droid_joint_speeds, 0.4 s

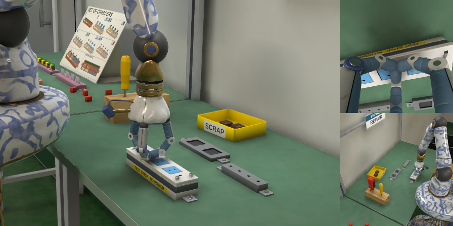R joints 78 32 10 131 -17 18 -74, 183 -310 45, 0 1 -100, 94 35 0, 0, tips 0 -7 132, 6 5 132, -8 4 132. Torso joints 589. Base. Camera -674 -937 467, 80 53 -28, 56 -83 3

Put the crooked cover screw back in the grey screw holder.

[-0.03, -0.08, 0.03, 0.04, 0.03, 0.05, 0.03, 1.00, 0.000, -0.022, 0.005, 0.021, 0.012, 0.009, -0.021, 0.010, 0.009, 0.000, 0.000, 0.000, 0.000]
